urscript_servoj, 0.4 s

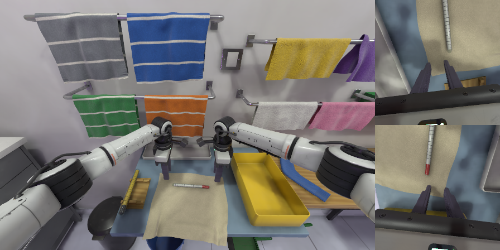R joints 79 18 -90 60 -97 82 -43, 577 -133 47, 0 0 -100, 100 -7 0, 36. L joints 71 7 -72 47 -114 88 -57, 597 93 38, 1 -1 -100, -100 8 -1, 36. Torso joints 381. Base. Head 0 32. Camera 160 0 572, 85 0 -53, 0 -100 0
servoj([1.3850, 0.3176, -1.5701, 1.0546, -1.6980, 1.4379, -0.7583]) # right
rq_move(183) # right
servoj([1.2460, 0.1262, -1.2525, 0.8242, -1.9899, 1.5370, -0.9998]) # left
rq_move(183) # left
set_torso([0.381])
set_base([0.000, 0.000, 0.0000])
set_head([-0.0014, 0.5569])

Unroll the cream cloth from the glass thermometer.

servoj([1.3366, 0.2981, -1.5816, 1.0082, -1.7143, 1.3830, -0.7711]) # right
servoj([1.2210, 0.1113, -1.2656, 0.7791, -1.9998, 1.4931, -1.0229]) # left
set_base([0.000, 0.000, -0.0001])
